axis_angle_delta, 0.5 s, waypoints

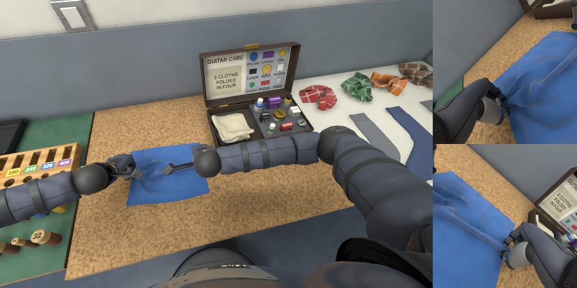R 459 2 14, 0 0 -100, 100 8 0, 0, tips 16 41 122, 17 56 124, 7 44 63, -10 42 57, -22 41 51. L 456 239 14, 0 0 -100, -100 7 0, 0, tips 16 -41 123, 17 -55 124, 7 -45 63, -10 -43 56, -22 -42 51. Base. Head -8 55. Camera 121 -10 627, 57 -8 -82, -14 -99 0

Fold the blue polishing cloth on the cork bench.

right position: 0.1 0.0 1.6; thumb: 0.3 2.7 -1.3; index: 0.5 -2.7 -1.4; middle: 0.0 0.0 -0.1; ring: -0.1 0.1 -0.1; little: 0.0 0.0 0.0
left position: 0.1 0.0 1.5; rotation: 0.00 0.99 -0.12 0.1; thumb: 0.3 -2.9 -1.4; index: 0.5 2.8 -1.5; middle: 0.0 0.0 0.0; ring: 0.0 0.0 0.0; little: 0.0 0.0 0.0
head: -0.2 0.0
